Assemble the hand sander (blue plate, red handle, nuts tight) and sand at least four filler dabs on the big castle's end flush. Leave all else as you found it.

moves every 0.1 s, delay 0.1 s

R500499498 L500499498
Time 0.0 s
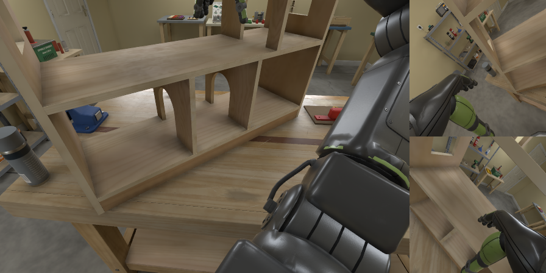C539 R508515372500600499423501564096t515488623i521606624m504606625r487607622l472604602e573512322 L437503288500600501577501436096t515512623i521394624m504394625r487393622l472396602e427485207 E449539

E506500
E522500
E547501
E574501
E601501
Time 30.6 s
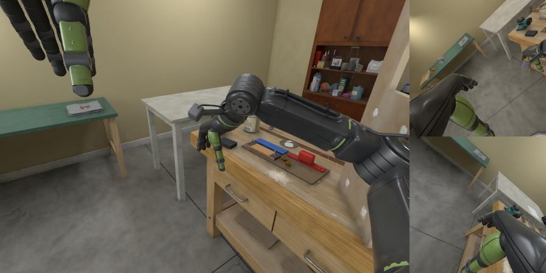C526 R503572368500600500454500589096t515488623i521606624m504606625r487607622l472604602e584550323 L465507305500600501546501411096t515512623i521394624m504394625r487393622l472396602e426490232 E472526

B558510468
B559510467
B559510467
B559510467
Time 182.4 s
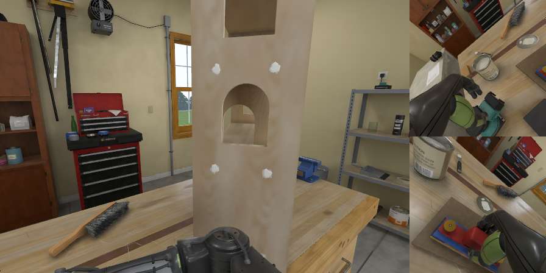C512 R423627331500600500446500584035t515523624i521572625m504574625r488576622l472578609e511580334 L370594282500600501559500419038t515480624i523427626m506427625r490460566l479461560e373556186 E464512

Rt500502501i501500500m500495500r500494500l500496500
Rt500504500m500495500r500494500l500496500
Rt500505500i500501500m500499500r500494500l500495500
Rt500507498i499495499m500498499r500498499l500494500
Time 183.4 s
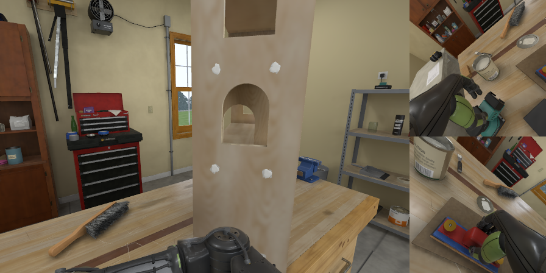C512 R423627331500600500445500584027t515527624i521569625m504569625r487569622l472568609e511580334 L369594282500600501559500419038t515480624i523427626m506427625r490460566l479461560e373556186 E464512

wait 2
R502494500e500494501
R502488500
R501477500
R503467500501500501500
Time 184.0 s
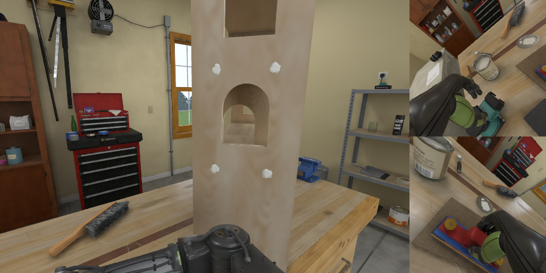C512 R423626331500600500446500584027t516527624i521569625m504569625r487568622l472568609e511578335 L370594282501600501559500419038t515480624i523427626m506427625r490460566l479461560e373556186 E464512

R510457503503502507500
R520453507506504514500
R531453511509507521500e541489513
R538455514511510526500e550495512
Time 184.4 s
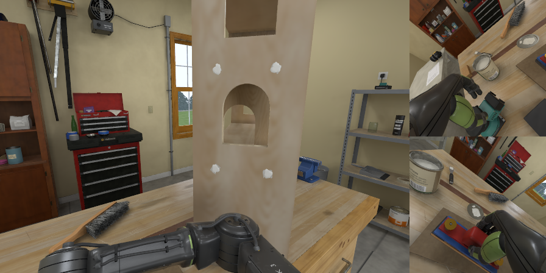C512 R427610333489599505449490585027t516527624i521569625m504569625r487568622l472568609e517573338 L370594282501600501559500419038t515480624i523427626m506427625r490460566l479461560e373556186 E464512

R540458514510512528500e550501508
R538460514509513528500t500532488i499482495m501491498l500498500e545506504
R536463514508514527500e539508501
R535466513507516527500e530507499
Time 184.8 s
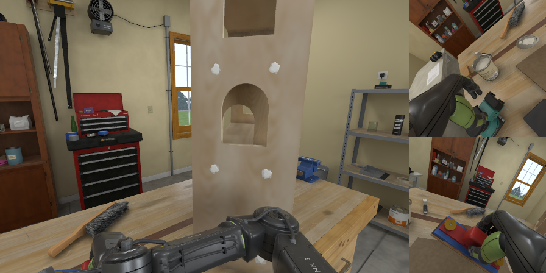C512 R441591340453585526475460588027t516527624i521569625m504569625r487568622l472567609e538573341 L369594282500600501559500419038t515480624i523427626m506427625r490460566l479461560e372556186 E464512

R535468513506518528500e523508498
R534471513505519527500e515509498
R533473514505520526500e508509498
R530477513504520524500e501509499
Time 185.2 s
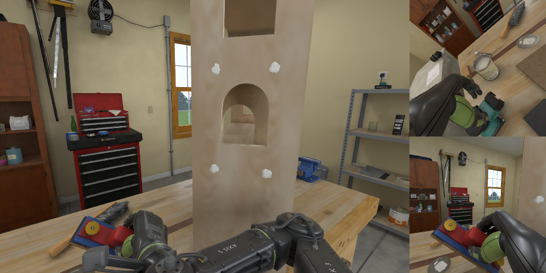C512 R456576347433557548517449584027t516526624i521569625m504568625r487568622l472567609e549576340 L369594282500600501559500419038t515480624i523427626m506427625r490460566l479461560e372556186 E464512

R522483510503516518500e497506500
R513490506502510511500
R508493504502508507500
R505491501502506507500e489526496
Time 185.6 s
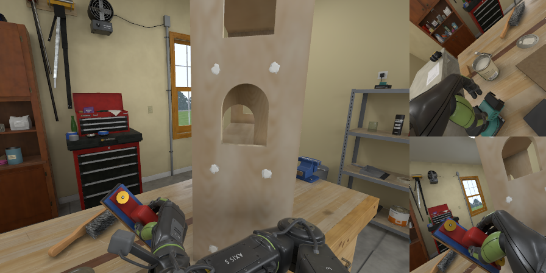C512 R466569352433536565548454574027t516526624i521569625m504568625r487568621l472567609e549579339 L369594282500600500559500419038t515480624i523427626m506427625r490460566l479461560e372556186 E464512

R507491502502506507500t500533487m500492497e485556487
R512493505501508507500e487553485
R516491507502511510500e484543483
R521485509504518515500e472547477
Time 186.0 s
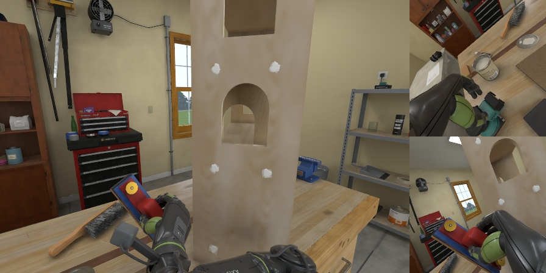C512 R469566353437529572560459568027t515526624i521569625m504568625r487568621l472567609e544595335 L369594282500600501559500419038t515480624i523427626m506427625r490460566l479461560e372556186 E464512

R527484512504525519500e463547472
R530484513504528520500e461535473
R529485513505529518500e463521478
R528486513505530516500e464512482
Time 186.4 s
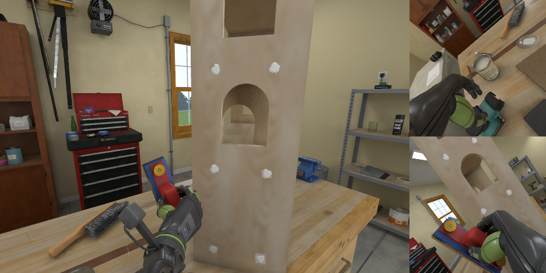C512 R481560359459512591587475543027t515526624i521569625m504568625r487568621l472567609e530613325 L369594282500600501559500419038t515480624i523427626m506427625r490460566l479461560e372556186 E464512

R528487514505531514500e463507483
R527487515505531512500e464502485
R525488514505529509500e467496488
R519490511504523506500e475494492
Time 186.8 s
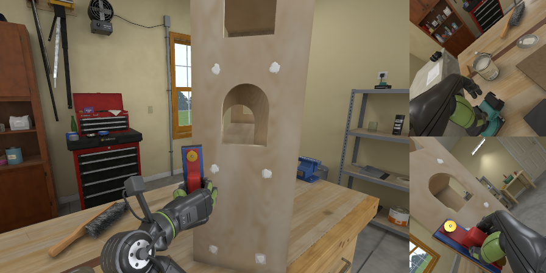C512 R494555366502502600600493498027t515527624i521569625m504568625r487568621l472567609e514617318 L369594282500600501559500419038t515480624i523427626m506427625r490460566l479461560e372556186 E464512

R513493507503515504500e483494496
R507495502502507502500e492497498
Re498499500
R502498499
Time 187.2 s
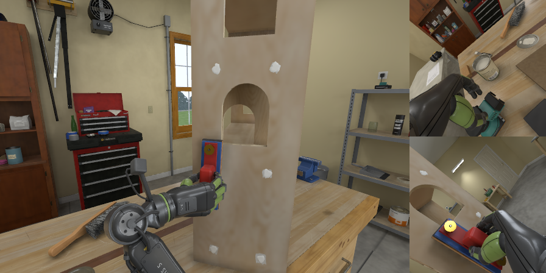C512 R501553369527500596596500473027t515527624i521569625m504568625r487568621l472567609e507615315 L369594282500600501559500419038t515480624i523427626m506427625r490460566l479461560e373556186 E464512

hold
R504500503
R508504511
R511507518
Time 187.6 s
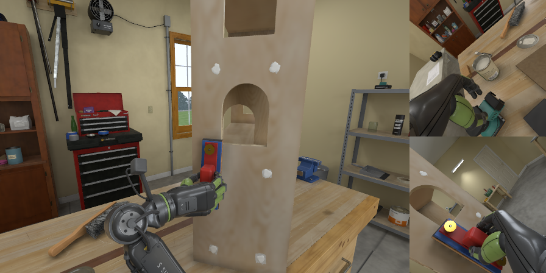C512 R501553369527500596596500473027t515527624i521569625m504568625r487568621l472567609e507615315 L369594282500600501559500419038t515480624i523427626m506427625r490460566l479461560e373556186 E464512

R511507519
R509503516
R506500510
R503499506
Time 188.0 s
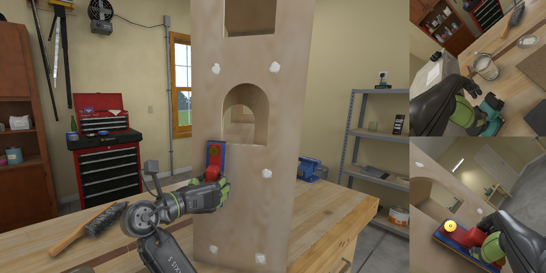C512 R505556377527500596596500473027t514527624i521569625m504569625r487568622l472567609e511616316 L369594282500600501559500419038t515480624i523427626m506427625r490460566l479461560e372556186 E464512

hold
hold
hold
R503475503
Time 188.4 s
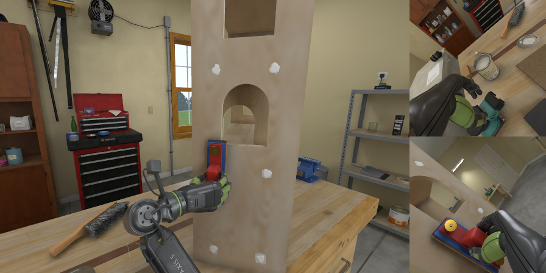C512 R505556378527499596596500473027t514527624i521569625m504569625r487568622l472568609e511616317 L369594282500600501559500419038t515480624i523427626m506427625r490460566l479461560e373556187 E464512

R503459503
R503486503e498490506
R502531503e512518491
R503554503e518531482
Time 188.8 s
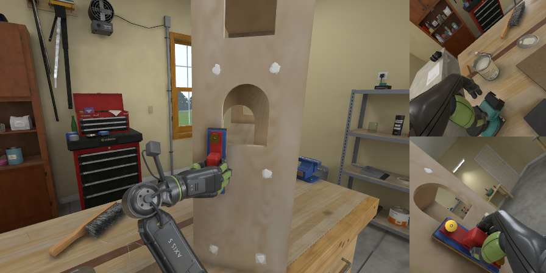C512 R505548379526499596596500474027t513527624i521569625m504569625r487568622l472568609e509611320 L369594282501600501559500419038t515480624i523427626m506427625r490460566l479461560e373556187 E464512

R503549503e516527483
R503509503
R503468503t503532487r501495499l499497500
R503445503
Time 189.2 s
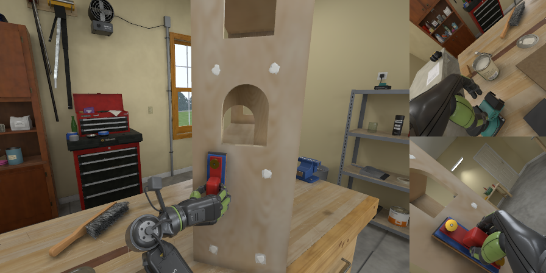C512 R505564379527500596596500473027t512527624i521569625m504569625r487568622l472568609e514620315 L369594283500600501559500419038t515480624i523427626m506427625r490460566l479461560e372556187 E464512

R503449503
R503487503t505532488l500498499
R503530503e512518492
R503553503e520530484
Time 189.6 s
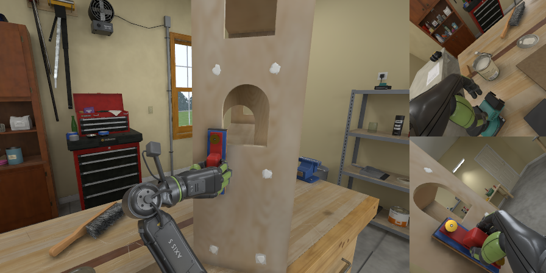C512 R505548379526499596596500474027t513527624i521569625m504569625r488568622l471567610e509611320 L370594283501600501559500419038t515480624i523427626m506427625r490460566l479461560e373556187 E464512

R503549503e517526483
R503509503e503504497
R502468503e489481513
R502444503e481467521
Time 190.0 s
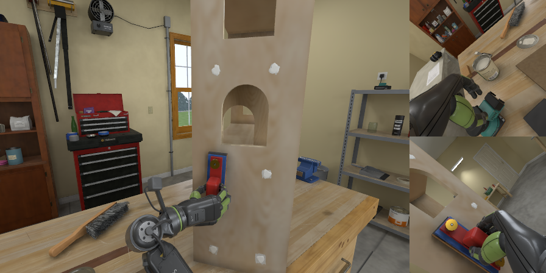C512 R505564379527500596596500473027t513526624i521569625m504568625r488568622l471567609e514620315 L369594283500600501559500419038t515480624i523427626m506427625r490460566l479461560e372556187 E464512

R503448503l501498500e483468518
R504487503e497492505
R504530503e511519490
R503554503e517532482
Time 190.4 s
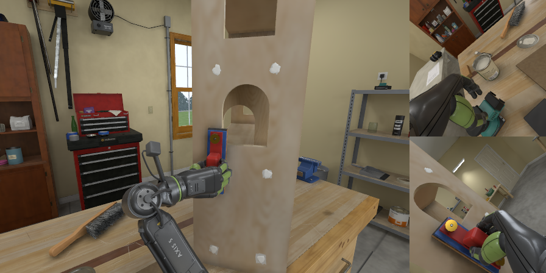C512 R505548379526499596596500474027t514526624i521569625m504569625r488568622l471567609e509611320 L370594282501600501559500419038t515480624i523427626m506427625r490460566l479461560e373556187 E464512

R503549503e515527483
R503511503e503505497
R502471502t504533488e490483511
R502467499e489482511
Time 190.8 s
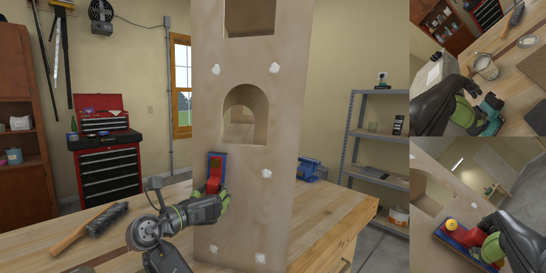C512 R505564379527499596596500473027t514526624i521569625m504568625r488568622l471567609e514620315 L369594283500600501559500419038t515480624i523427626m506427625r490460566l479461560e372555187 E464512

R503486495e496493504
R512496489
R524497485
R538498484
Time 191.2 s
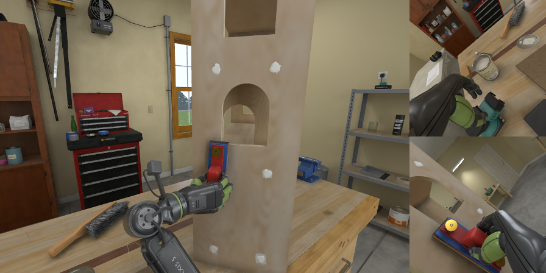C512 R507556376526500596596500474027t514527624i521569625m504569625r488568622l471567609e513617316 L370594282501600500559500419038t515480624i523427626m506427625r490460566l479461560e373556186 E464512

R548498485e523516494
R553497485e521517490
R551498486e522515491
R547498488e516513489
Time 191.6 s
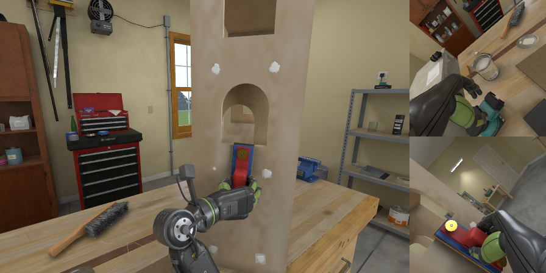C512 R525556370526500597597500474027t514527624i521569625m504569625r488568622l471566609e521623314 L369594282500600501559500419038t515480624i523427626m506427625r490460566l479461560e372556186 E464512

R540498491e510511490
R525498498
R513499504
R505499507
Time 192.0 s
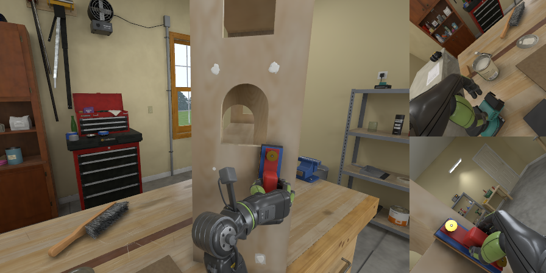C512 R541556366526500597597500474027t514527624i521569625m504569625r488568622l471566609e527628310 L369594282500600501559500419038t515480624i523427626m506427625r490460566l479461560e372556186 E464512

R503499506
hold
hold
hold
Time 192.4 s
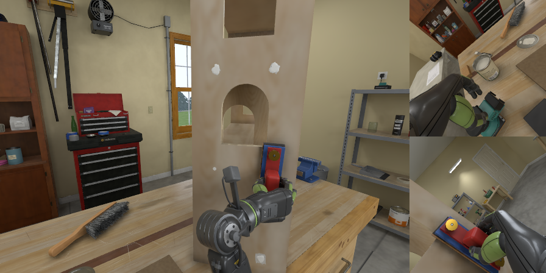C512 R543556368526500597597500474027t514527624i521569625m504569625r488568622l471567609e528628311 L369594282501600501559500419038t515480624i523427626m506427625r490460566l479461560e372556187 E464512

R502475503500501500500
R502460504
R502488504t506532487m501492498l502498500e498491509
R502530504e516521480
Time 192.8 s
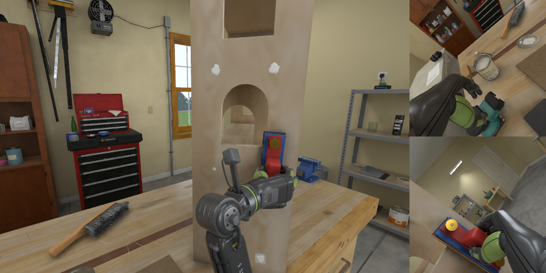C512 R543547369527499596596500473027t514527624i521569625m504569625r488568622l471567609e524622317 L369594282500600501559500419038t515480624i523427626m506427625r490460566l479461560e372556187 E464512

R503553504e524535464
R502551504e521530465
R502511504t502531488i499480494e503505494
R501469504e485480524
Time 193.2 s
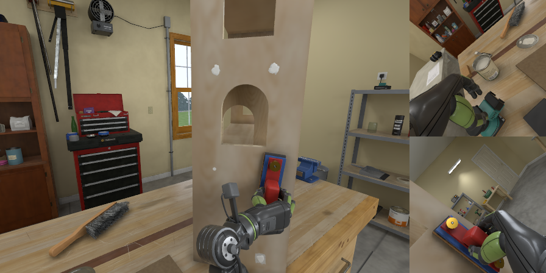C512 R543565369527499596596500473027t517528624i521570625m504569625r488567622l473566609e532633305 L369594283500600501559500419038t515480624i523427626m506427625r490460566l479461560e372556188 E464512

R501446504e477465540
R501450504e480465536
R502487504e496491509
R503530504e514521479
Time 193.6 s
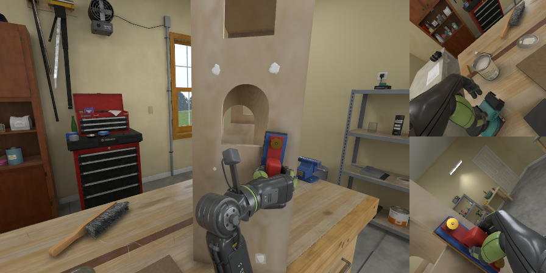C512 R543547369527499596596500473027t515527624i520570625m504569625r488568622l472566609e525622317 L369594283501600501559500419038t515480624i523427626m506427625r490460566l479461560e373556187 E464512

R503553504e522535463
R502550504e520530465
R501511504e504505494
R501469504t502531488r500496499l499500500e486480525
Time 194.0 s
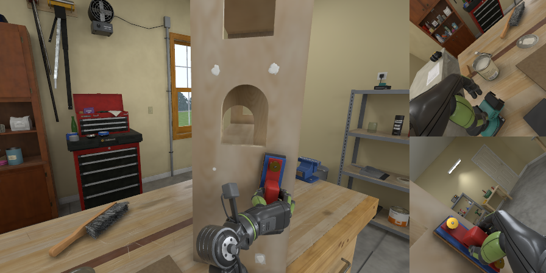C512 R543565369527499596596500473027t516527624i520570625m504569625r488567622l473566609e532633305 L369594283500600501559500419038t515480624i523427626m506427625r490460566l479461560e372556188 E464512

R501445504e477465540
R501449504e479464536
R502488504e496492509
R503531504e514522479
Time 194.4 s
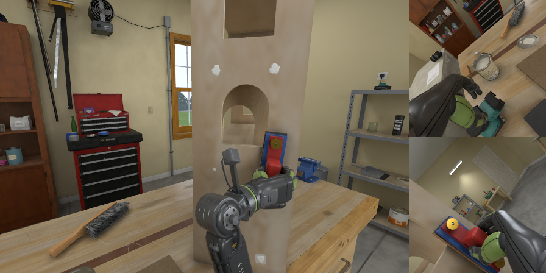C512 R543547369527499596596500473027t515527624i520570625m504569625r488568622l472567609e525622317 L369594283501600501559500419038t515480624i523427626m506427625r490460566l479461560e373556187 E464512

R503554504e523536463
R503549504e521529465
R502510504e503505494
R501472504e487483522
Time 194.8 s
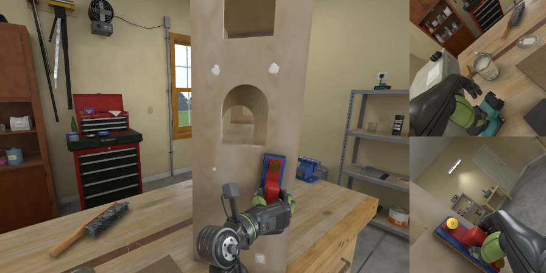C512 R543565369527499596596500473027t515527624i520570625m504569625r488567622l472566609e532633305 L369594283500600501559500419038t515480624i523427626m506427625r490460566l479461560e372556188 E464512

R500469501e486482523 L500499501499500500500
R499484497e492491510
R499485494e491491509 L502499500
R500473491e487483517
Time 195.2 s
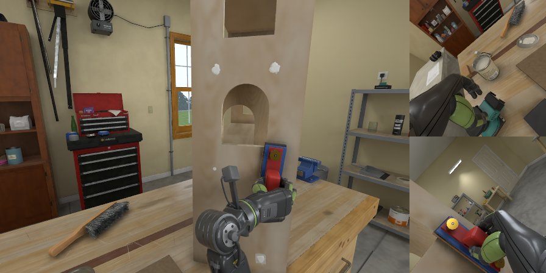C512 R542556367527500596596500473027t515527624i520570625m504569626r488568622l472566609e528628311 L369594282501600500559499419038t515480624i523427626m506427625r490460566l479461560e372555187 E464512

R500459493e482470527
R500449497e479460531
R501445499e479454531
R501446499e482453527
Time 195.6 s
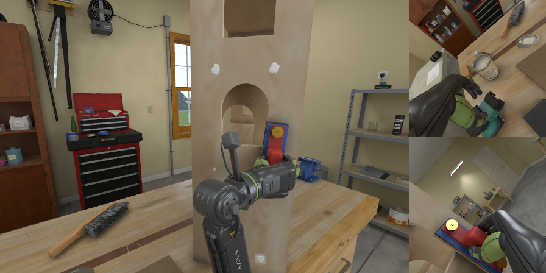C512 R542537366527500596596500473027t515527624i520570625m504569626r488568622l472566609e520616321 L369594282500600500559500419038t515480624i523427626m506427625r490460566l479461560e372555187 E464512

R501446499e484451523
R502446498e485450518
R501446498501500500500e486450514
R501445499e489449511
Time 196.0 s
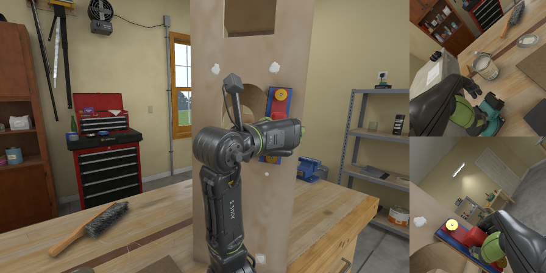C512 R542515365526501596596500474027t515527624i520570625m504569626r488568622l472566609e513594331 L369594282500600500559500419038t515480624i523427626m506427625r490460566l479461560e372555187 E464512

R501446499e493448508
R501447499
R502452499
R502459501
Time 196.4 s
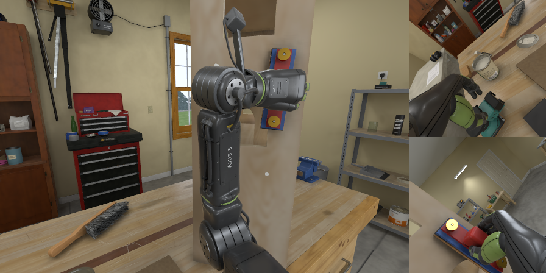C512 R542492366526501596596500474027t515527624i520570625m504569626r488568622l472566609e509571335 L369594282500600500559500419038t515480624i523427626m506427625r490460566l479461560e372555187 E464512

R502474504
R503488507
R504496508
R504498506
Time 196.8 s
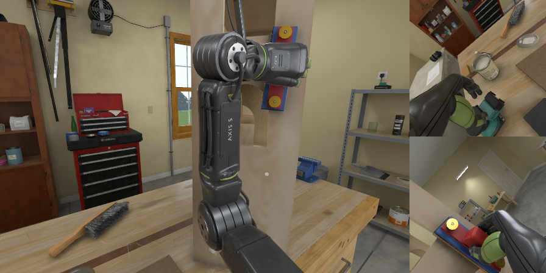C512 R542482368526500596596500474027t515527624i520570625m504569626r488568622l472566609e508560335 L369594282500600500559500419038t515480624i523427626m506427625r490460566l479461560e372555187 E464512

R503499504
hold
hold
R503477504
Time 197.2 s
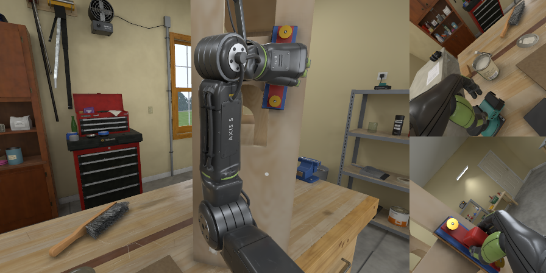C512 R543482369526499596596500474027t514527624i520570625m504569626r488568622l471567609e509560335 L369594282501600500559500419038t515480624i523427626m506427625r490460566l479461560e372555188 E464512

R503461504t503530489i501480494m500491497
R503489503500500500500t505531488i501481495l501498500
R503532503e503531506
R503554504e505553508 L502499501
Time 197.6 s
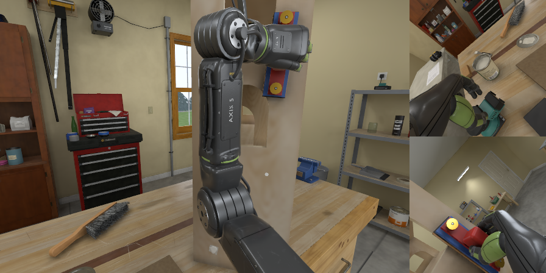C512 R543477369526499596596500474027t515527624i520570626m504569626r488568622l472566609e508552334 L369594283501600500559500419038t515480624i523427626m506427625r490460566l479461560e372555188 E464512

R503550504e505548504
R503511503e501509501
R503469504e498468498
R503446504e498447495
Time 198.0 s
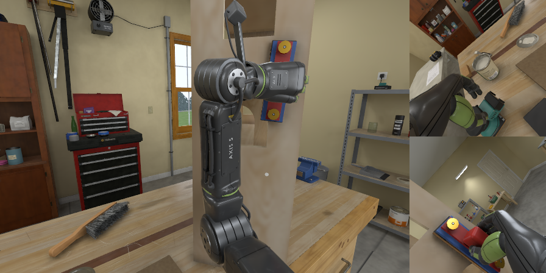C512 R543488368526499596596500474027t514527624i520570626m504569625r488568622l472566610e510568336 L369595283500600500559500419038t515480624i523427626m506427625r490460566l479461560e372556187 E464512

R503451504
R503489503
R503532504
R502553504t502531488i500480494l500500499
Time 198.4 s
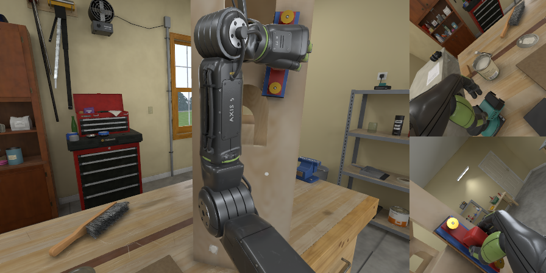C512 R543477369526499596596500474027t515527624i520570626m504569625r488567622l472566610e509552334 L369594283500600500559500419038t515480624i523427626m506427625r490460566l479461560e372555188 E464512

R502549503
R503511503e503510502
R504469503e500468499
R503447503t505531487i500481494l501498500e500447496
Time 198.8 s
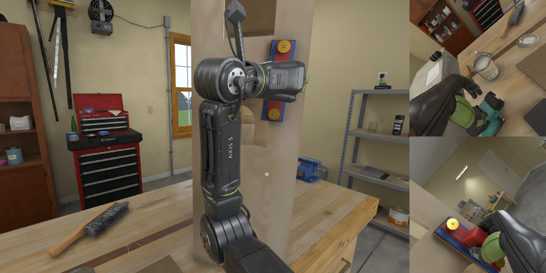C512 R542488368526499596596500474027t514527624i521570626m504569625r487568622l472567609e509568336 L369595283501600500559500419038t515480624i523427626m506427625r490460566l479461560e372556187 E464512

R502451504e500452493
R503488503
R503532503
R503553503
